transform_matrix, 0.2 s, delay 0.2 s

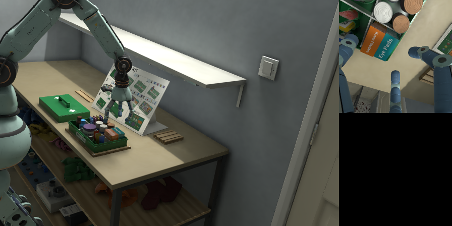R 425 -177 131, 5 0 -100, 100 -1 5, 77, tips 0 -74 148, 29 17 148, -28 16 147. Base. Camera -406 -1406 779, 63 68 -38, 77 -63 14
matrix: 0.007 0.999 0.047 0.425 1.000 -0.007 0.002 -0.177 0.002 0.047 -0.999 0.131; gripper: 0.077; thumb: 0.000 -0.074 0.148; index: 0.029 0.017 0.148; middle: -0.028 0.016 0.147
base: 0.000 0.000 0.000

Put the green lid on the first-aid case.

matrix: 0.008 0.999 0.034 0.407 1.000 -0.008 -0.001 -0.078 -0.001 0.034 -0.999 0.136; thumb: 0.000 -0.051 0.147; index: 0.038 0.022 0.146; middle: -0.038 0.022 0.146
